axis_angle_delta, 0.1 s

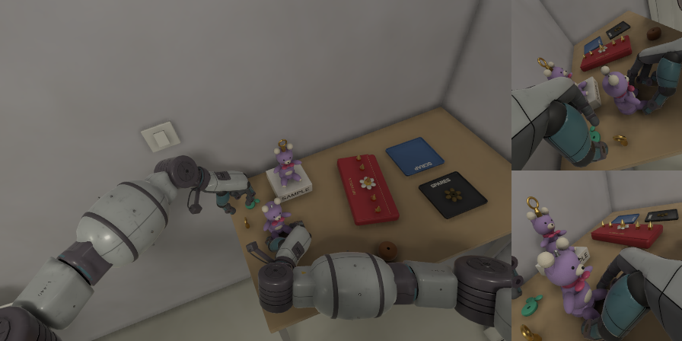R 565 352 18, 55 45 -71, 64 -77 1, 39, tips 23 18 153, 22 99 154, 9 55 79. L 613 478 93, 0 -1 -100, -61 79 0, 18, tips 21 -32 153, 23 -85 155, 9 -54 93. Base. Camera 128 224 872, 61 22 -76, 15 -98 -16

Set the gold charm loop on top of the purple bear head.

right position: 0.1 0.0 -0.1; gripper: 2.3; thumb: 0.0 2.2 -0.3; index: 0.2 -2.2 -0.3; middle: 0.0 0.0 0.0
left position: -0.3 -0.2 -0.4; rotation: 0.76 -0.10 0.65 0.1; gripper: 1.7; thumb: 0.0 -0.1 0.0; index: 0.0 0.2 0.0; middle: 0.0 0.0 -0.1
base: 0.0 0.0 0.0
